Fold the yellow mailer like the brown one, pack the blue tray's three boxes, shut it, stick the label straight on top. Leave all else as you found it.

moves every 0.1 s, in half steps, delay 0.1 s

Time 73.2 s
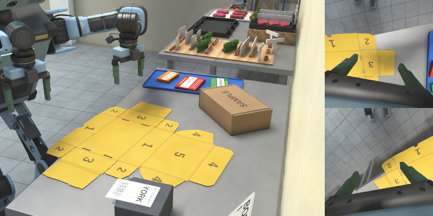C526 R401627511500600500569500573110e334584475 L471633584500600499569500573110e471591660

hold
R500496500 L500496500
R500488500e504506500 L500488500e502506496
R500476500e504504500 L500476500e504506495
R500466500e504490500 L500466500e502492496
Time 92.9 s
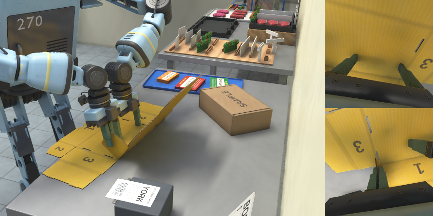C526 R463653496524596487546501589003e381578476 L475663534515598490546502589110e498570597

R479538516495496492500
R484538512494496487500
R488540510494498487500
R492542510494498487500
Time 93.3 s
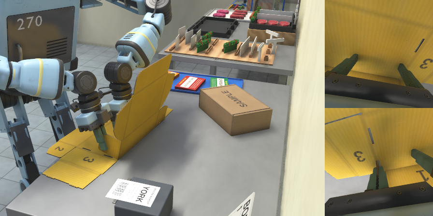C526 R459659499533593483546500589003e376583475 L475663534515598490546502589110e498570597

R497540507496496493500 L501520502
R500534504 L501514502
R500526504 L501512502
R500526504
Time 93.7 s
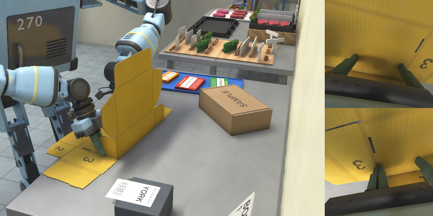C526 R458663499539590480545500589003e374585475 L475663534515598490546502589110e498570597

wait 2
R500526504501498502504 L479480516496498490494
L455454531492498479500
L437460540487500475500
L422486549488500477494
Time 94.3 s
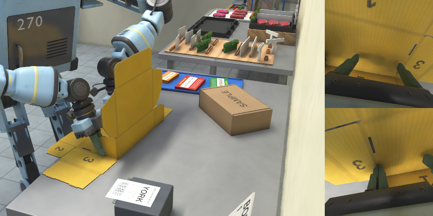C526 R458663499539590480545500589002e374585475 L468657538525596486546501589104e498567596

L415500556489500479500
L415502556488500477494
L415502556489500476500
L415504553491500478494
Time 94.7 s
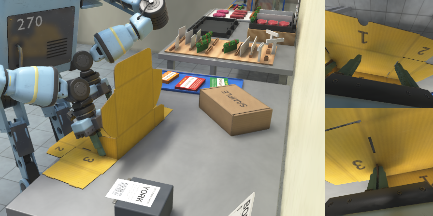C526 R458663499539590480546500589002e374585475 L449656551541589478546501589092e489575586

L418520550491500478500e413566444
L425536543489500479494e399556441
L457550522e426540462
L495558503498500497494
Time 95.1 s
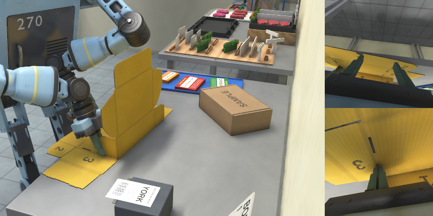C526 R458663499539590480546500589002e374585475 L431662561554579472546500589080e471587575

L529548489
L544524479501500502494
L536492482
L523468488503500501494
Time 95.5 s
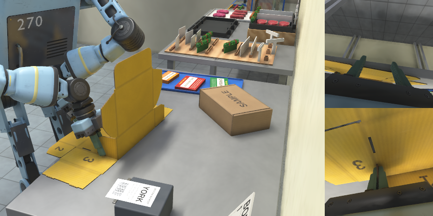C526 R458663499539590480546500589002e374585475 L437669558555579472546500589068e474586577

L525454487
L535448480500500500494
R498526504 L545448474
L549452473502498503494e546446521
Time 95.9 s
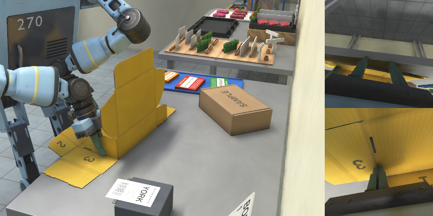C526 R459663499539590480546500589003e374585475 L442659556554579472546500589056e480576577

L551462472506498510500e556456540
L552474474509498518494
L554486473510498520500
L554498473510498520494
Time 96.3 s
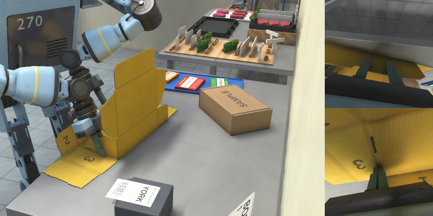C526 R459663499539590480546500589003e374585475 L452652551546585476546500589044e491566586

L548510475510498520500
R497526502502496503500 L536512482509498518494
L499500506501500502500
L463490531493500485494
